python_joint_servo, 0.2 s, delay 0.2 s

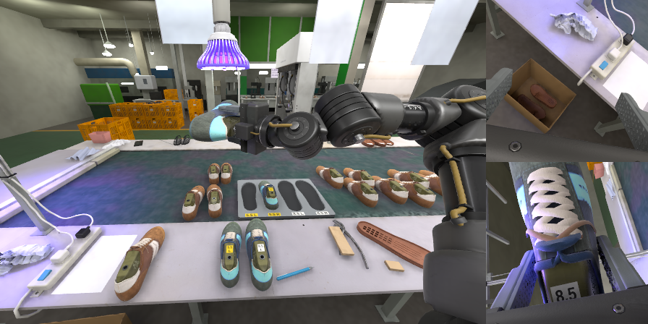R joints 133 52 -101 134 -39 -41 51, 556 -172 479, 90 43 -2, -1 -1 -100, 62. L joints 45 105 -21 140 -65 -15 -35, 428 511 272, 77 11 -62, 18 -98 5, 110. Torso joints 687. Base. Head -24 26. Camera 135 -37 579, 82 -36 -44, -41 -91 0
right.servo_j([2.326, 0.905, -1.759, 2.344, -0.682, -0.719, 0.893])
right.gripper.move(0.062)
left.servo_j([0.788, 1.826, -0.372, 2.436, -1.140, -0.258, -0.611])
left.gripper.move(0.110)
torso.move(0.687)
base.move(0.000, 0.000, 0.000)
head.move(-0.418, 0.455)

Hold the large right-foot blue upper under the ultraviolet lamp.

right.servo_j([2.323, 0.910, -1.752, 2.350, -0.672, -0.733, 0.887])
right.gripper.move(0.052)
left.servo_j([0.795, 1.830, -0.383, 2.436, -1.134, -0.258, -0.614])
